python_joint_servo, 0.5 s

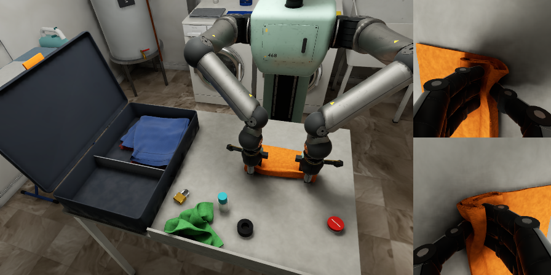R joints 104 8 -126 85 -62 34 -15, 483 -56 31, -32 -1 -95, -95 -1 32, 13, tips 0 -21 146, 23 6 148, 0 10 148, -23 6 148. L joints 104 22 -126 93 -66 29 -22, 472 148 33, -32 0 -95, 95 0 -32, 10, tips 0 18 146, 23 -6 148, 0 -10 147, -23 -8 148. Torso joints 686. Base. Camera 1142 62 853, -65 -30 -70, -32 94 -10
right.servo_j([1.808, 0.136, -2.197, 1.481, -1.085, 0.595, -0.262])
right.gripper.move(0.013)
right.move_thumb(0.000, -0.021, 0.146)
right.move_index(0.023, 0.006, 0.148)
right.move_middle(0.000, 0.010, 0.148)
right.move_ring(-0.023, 0.006, 0.148)
left.servo_j([1.821, 0.381, -2.193, 1.630, -1.152, 0.505, -0.377])
left.gripper.move(0.010)
left.move_thumb(0.000, 0.018, 0.146)
left.move_index(0.023, -0.006, 0.148)
left.move_middle(0.000, -0.010, 0.147)
left.move_ring(-0.023, -0.008, 0.148)
torso.move(0.686)
base.move(0.000, 0.000, 0.000)

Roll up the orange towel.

right.servo_j([1.825, 0.163, -2.178, 1.554, -1.073, 0.512, -0.212])
right.gripper.move(0.000)
right.move_thumb(0.000, 0.009, 0.131)
right.move_index(0.023, -0.011, 0.139)
right.move_middle(0.000, -0.008, 0.140)
right.move_ring(-0.023, -0.009, 0.140)
left.servo_j([1.841, 0.414, -2.179, 1.701, -1.138, 0.432, -0.333])
left.gripper.move(0.000)
left.move_thumb(0.000, -0.010, 0.132)
left.move_index(0.023, 0.011, 0.140)
left.move_middle(0.000, 0.005, 0.141)
left.move_ring(-0.023, 0.008, 0.140)
